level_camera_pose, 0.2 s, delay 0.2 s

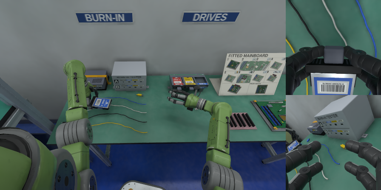R 172 557 475, -79 20 57, 59 48 65, 34, tips 19 -25 147, 18 25 147, -18 25 146, -18 -25 147. L -318 616 467, 0 100 0, 11 0 99, 21, tips 19 19 145, 18 -18 146, -18 -42 146, -18 43 146. Base. Camera 1572, 0 76 65, 100 0 0
R543639369421520557559548565034t500500500i500500500m500500500r500500500 L420654367500600500511500599021t500500500i500500500m500500500r500500500 B500500500

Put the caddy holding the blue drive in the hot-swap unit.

R542639369421520557559548565034t500499500m500501500 L420654367500600501511499599006t500476488i500539476m500544487r500453485 B505484482
